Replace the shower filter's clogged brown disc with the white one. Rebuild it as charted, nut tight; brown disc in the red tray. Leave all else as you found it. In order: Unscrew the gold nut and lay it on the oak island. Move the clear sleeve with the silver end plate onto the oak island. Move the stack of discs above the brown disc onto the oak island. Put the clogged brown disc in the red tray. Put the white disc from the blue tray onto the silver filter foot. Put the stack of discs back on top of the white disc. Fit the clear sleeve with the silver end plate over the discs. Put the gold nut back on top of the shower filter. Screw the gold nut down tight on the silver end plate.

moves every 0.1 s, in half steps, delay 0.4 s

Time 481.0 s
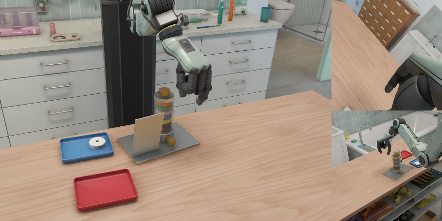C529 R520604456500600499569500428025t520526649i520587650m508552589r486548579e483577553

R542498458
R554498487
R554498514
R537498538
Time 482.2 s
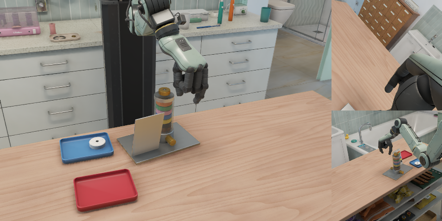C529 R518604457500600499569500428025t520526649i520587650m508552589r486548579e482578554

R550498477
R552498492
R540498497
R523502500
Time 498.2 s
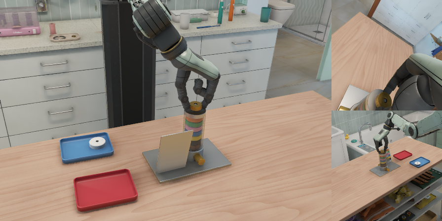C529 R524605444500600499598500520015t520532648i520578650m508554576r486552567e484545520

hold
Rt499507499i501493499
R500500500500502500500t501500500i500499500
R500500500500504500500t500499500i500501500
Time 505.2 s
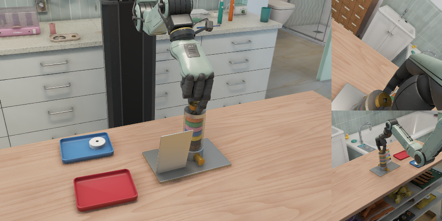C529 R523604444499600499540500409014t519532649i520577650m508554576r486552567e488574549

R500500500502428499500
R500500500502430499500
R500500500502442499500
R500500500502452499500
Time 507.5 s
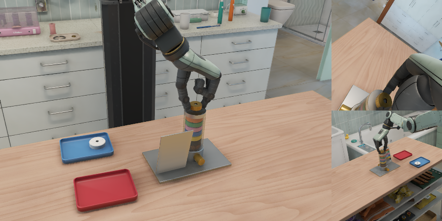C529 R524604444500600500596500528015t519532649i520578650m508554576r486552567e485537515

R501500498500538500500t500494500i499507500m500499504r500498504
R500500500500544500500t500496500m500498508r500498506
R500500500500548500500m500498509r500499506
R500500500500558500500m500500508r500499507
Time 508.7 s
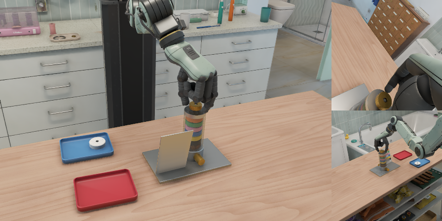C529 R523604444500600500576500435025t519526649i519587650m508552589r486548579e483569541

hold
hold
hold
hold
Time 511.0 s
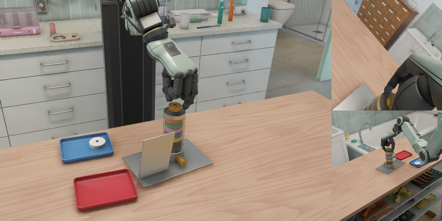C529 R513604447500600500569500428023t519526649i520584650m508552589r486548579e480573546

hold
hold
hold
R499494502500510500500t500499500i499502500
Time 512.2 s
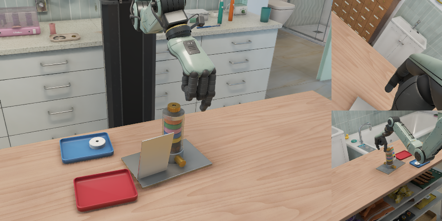C529 R523601444500600500545500411026t519525649i519588650m508552590r486548579e487573547

R480494496501568502500
R478498496501568502500
R474498495499568502500
R474500497499568502500
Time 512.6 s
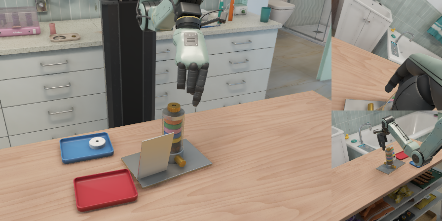C529 R522597444501600500496500400026t519525649i519588650m508552590r486548579e493573549

R474500497501568502500
R474500497502568501500
R474502495502566501500
R478508496501560502500
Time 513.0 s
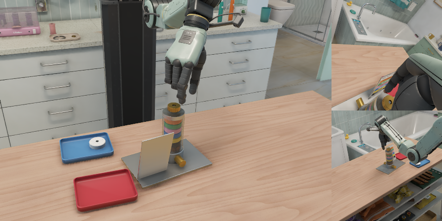C529 R517596443501600499446500416026t519524649i519588650m508552590r486548579e498569546

R484514497501552502500
R490520499500538500500
R496524499500524500500
R500526500500518500500
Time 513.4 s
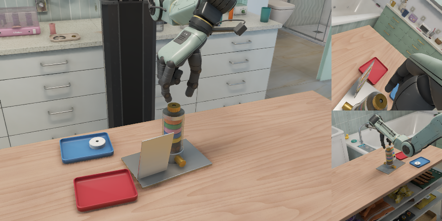C529 R511597442501600500411500454026t519524649i519588650m508552590r486548579e503560537

R500524500500516500500
R500514500
hold
hold
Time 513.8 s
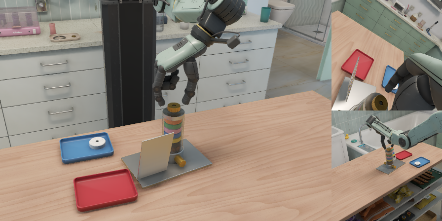C529 R509601441500600500402500483026t519524649i519588650m508552590r486548579e505552530

hold
Rt500502500i500499500
Rt500505500i500496500
hold
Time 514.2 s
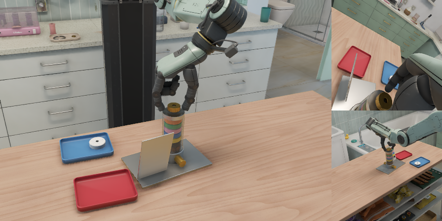C529 R509605441500600500401500490026t519524649i519588650m508552590r486548579e506549528

Rt500505500i500496500
Rt500504500i500496500
Rt500504500i500496500
Rt500499500i500496500
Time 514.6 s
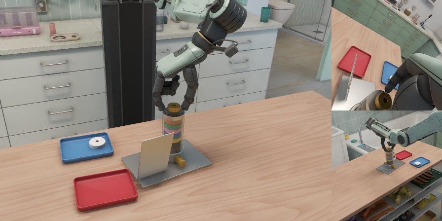C529 R509604441500600500401500490023t519527649i520586650m508552589r486548579e506549529

Ri500496500
Ri500496500
Ri500496500
Ri500495500
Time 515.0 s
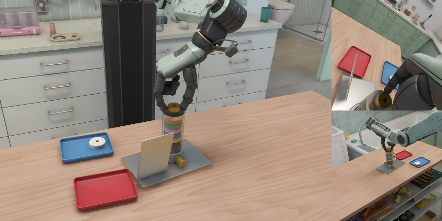C529 R509604441500600500401500490017t519531649i520582650m508552589r486548579e506549529

Rt500504499i500497499
Rt501510498i501492498m500500497r500500498
Rt501514497i502488496m500500496r500500496
R502500501
R510500501i502487496m500500496r500500496
R518500503m500500496r500500497
R524498505t501512497i502485496r500500497
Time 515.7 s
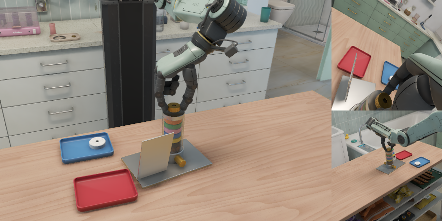C529 R508604441500600500401500490015t519531648i520578650m508552589r486548579e506549529

R527498506t501513497i502485496m500500496r500501497
R527500506r500501497
R524500505m500500496r500501497
R524500505
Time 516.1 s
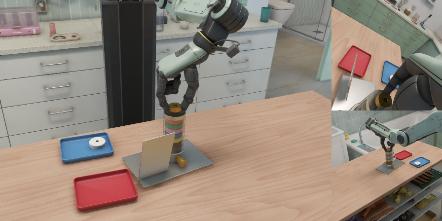C529 R510605442500600500401500490013t519533648i521578650m508552584r486548574e507548528

R524500505m500501497r500501498
R526500505
R526500505
R526500505m500501499r500502499
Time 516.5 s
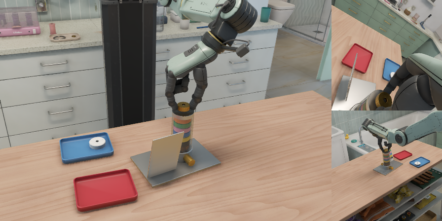C529 R516604443500600500401500490013t519533648i520578650m508553579r486549570e510547529

R521500506
R512498503
R502500501
hold
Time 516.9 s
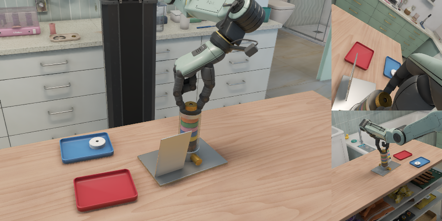C529 R521604444500600500401500490014t519533648i520578650m508553576r486550568e513545528

hold
hold
Rt501509498i502490497
R498500499t500505499i501493498
R497500497r500499500
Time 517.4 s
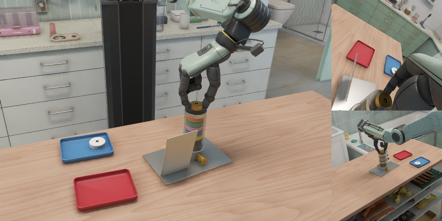C529 R524604445500600500401500490014t519533648i521578650m508554576r486552568e514544529

Ri501494499m500500501
Rt501507499
Rt502508499i501493499
R498500499t502510498i501491498
R498500499500494500500t502512497i501489497m500500499
R498500499500484500500t502513497i502488497
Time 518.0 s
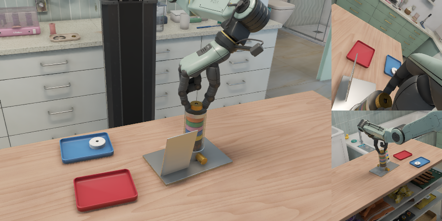C529 R523604444500600500401500490016t518531648i521577650m508554576r486551568e514543528

R500500500500468500500t502515496i502487496
R500500500500454500500t502514497
R498500499500446500500
R498500499500444500500
R500500500500436500500
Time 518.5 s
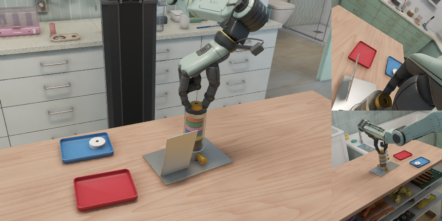C529 R523604444500600500401500484015t519531648i521577650m508554576r486551568e513546530

R500500500498426499500
R500500500498424499500
R500500500500426500500
R500500500500428500500
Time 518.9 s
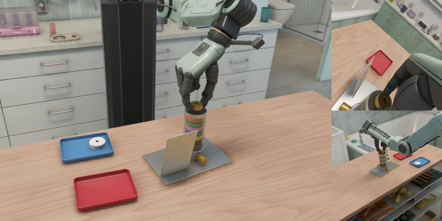C529 R523604444500600501415500447015t520531649i521576650m508554576r486551568e508560539

R500500500501428498500
R500500500501430498500
R500500500501430498500
R500500500501430498500
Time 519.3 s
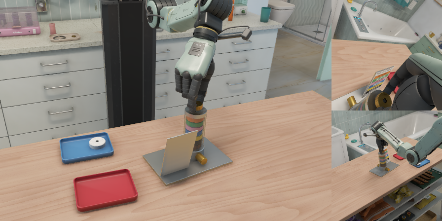C529 R523604444499600500457500410015t520532649i521577650m508554576r486551568e499571549

R500500500501430498500
R500500500501430498500
R500500500501430498500
R500500500502428499500
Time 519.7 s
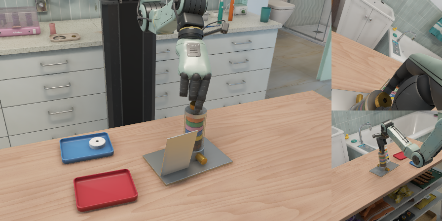C529 R524604444499600500510500401014t520532649i521577650m508554576r486551568e491575551

R500500500502428499500
R500500500503426497500
R499500502502426499500
R499500502502428499500
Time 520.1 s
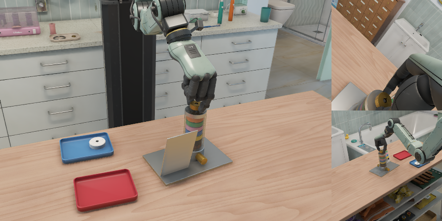C529 R524604444499600499560500420014t520532649i521577650m508554576r486551568e486572546

R498500499502440499500
R498500501502450499500
R499500502502454501500
R499500502504456501500
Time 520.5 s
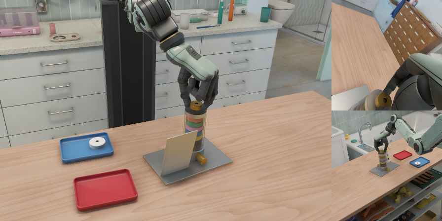C529 R524604444499600499593500464014t520532649i521577650m508554576r486551568e483563535

R500500500502462501500
R499500502502468501500
R499500502502480501500
hold
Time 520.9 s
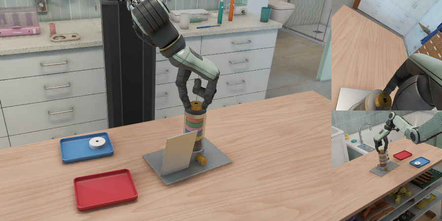C529 R524604444500600499600500505014t520532649i521577650m508554576r486551568e483550523

hold
Rt500512497i502488497
R498500499500502500500t500505499i501495499
R498500499500504500500t501500500i500501500
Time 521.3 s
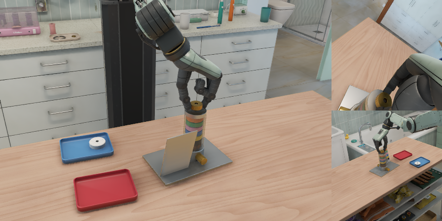C529 R524604444500600500596500529014t520532648i521577650m508554576r486551568e485536515

R500500500500506500500t501499500
R500500500500510500500
R500500500500516500500t501499500i499500500
R498500499500528500500t500498500i499501500
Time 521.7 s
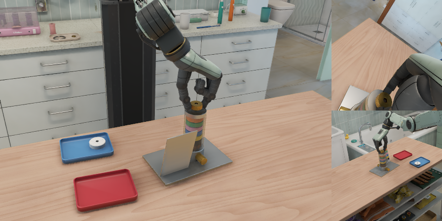C529 R524604444500600500596500528014t519532648i521578650m508554576r486551568e485536515

R498500499500540500500t500496500i499504500
R500500500498544499500i500504499
R500500500498544499500t500498500
R500502500500548500500i500502500m500499506r500498505
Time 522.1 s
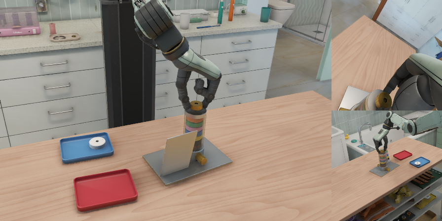C529 R524604444500600500598500520017t520531649i520579650m508554576r486551568e484541518

R502502501500558500500m500499507r500499506
R502502501500570500500m500500507r500499506
R500500500500574500500m500501505r500499507
R500498500500572500500m500501504
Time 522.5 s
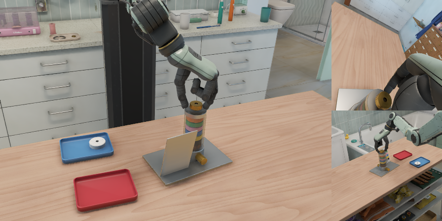C529 R524604444500600500599500488022t519527649i520583649m508554576r486551568e483555528

R500500500499570502500r500499504
R498502499499570502500m500500503r500500502
R500502500499568502500
R500500500499566502500
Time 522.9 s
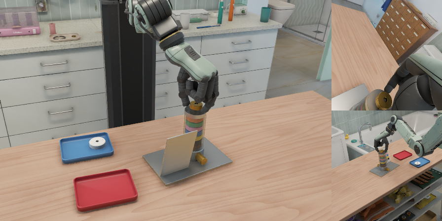C529 R524604444500600501581500441023t519527649i520585650m508553583r486549575e483568540

R500500500499568502500m500499502
R500502500499570502500
R500502500499570502500
R500500500499570502500m500500501
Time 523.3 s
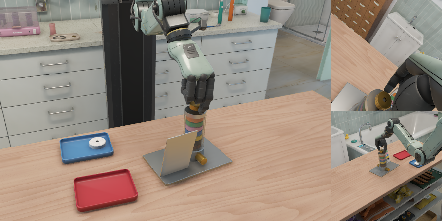C529 R523604444500600501539500408023t519527649i520585650m508554587r486549579e487574549

R502500501501572502500
R502500499501574502500
R500502500501576502500
R500502500501576502500
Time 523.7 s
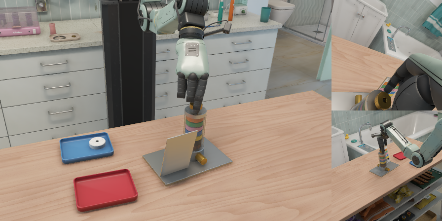C529 R523604444501600500487500401022t519527649i520585650m508552589r486549579e494574551

R500500500501574502500
R501498502501566502500
R499498502502554501500
R500498500502546501500
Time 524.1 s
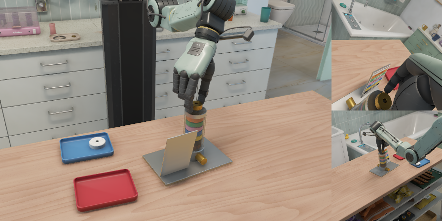C529 R523604444501600499436500423022t519527649i520585650m508552589r486549579e502568546

R500498500502544501500
R502498501502542501500
R500498500502536501500
R499498502500528500500
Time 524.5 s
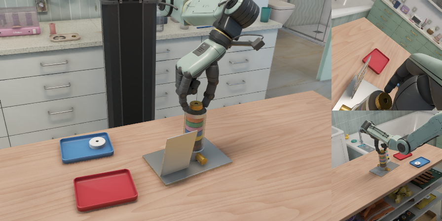C529 R523604444500600499407500464022t519527649i520585650m508552589r486549579e510555536

R498500501500516500500
hold
R500498500
hold
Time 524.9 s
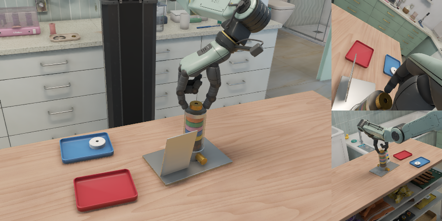C529 R523604444500600500400500495022t519527649i520585650m508552589r486549579e515540527

hold
R500500500
Rt500503500i500497500
Rt500505500i500496500
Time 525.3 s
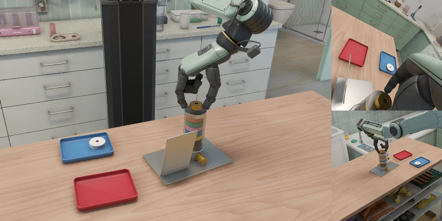C529 R523604445500600500400500502022t519527649i520585650m508552589r486549579e515536524

R500500500500498500500i500496500
Rt500499500i500496500
R500500500500496500500i500496500
Ri500496500
R499500502500492500500i500495500
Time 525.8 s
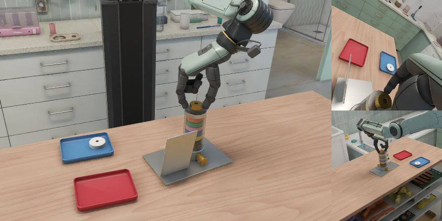C529 R523604444500600500400500502018t519530649i520582650m508552589r486549579e515536524

R500500500500486500500
R500502500500478500500t500504499i500497499
R501500498500464500500t501509499i501493498m500500497r500500497
R501500498500456500500t501514497i502488496m500500496
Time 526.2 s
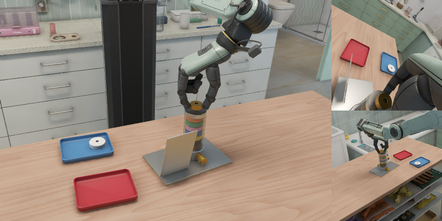C529 R523604444500600500400500499018t519529649i520578650m508553589r486549579e515537525

R500500500500454500500i502487496r500500496
R500500500498454499500t501513497i502486496m500500496r500500497
R500500500498444499500m500500496r500500497
R500500500500432500500m500500496r500500497
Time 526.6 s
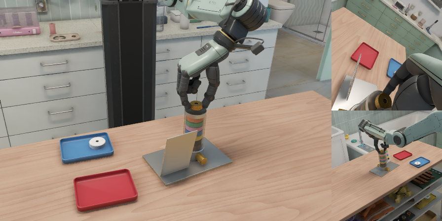C529 R523604444500600500403500477015t520531648i521576650m508553588r486549578e513547531

R500500500500426500500m500500496r500501497
R500500500500426500500
R500500500501426498500t500513497m500500496r500501497
R500500500501426498500
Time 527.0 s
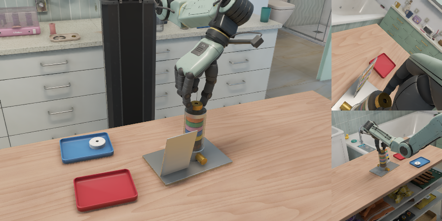C529 R523604444500600500420500439014t520532648i521576650m508553583r486549574e507561540

R500500500501428498500m500501497r500501497
R500500500501428498500
R500500500501430498500
R499500502501430498500
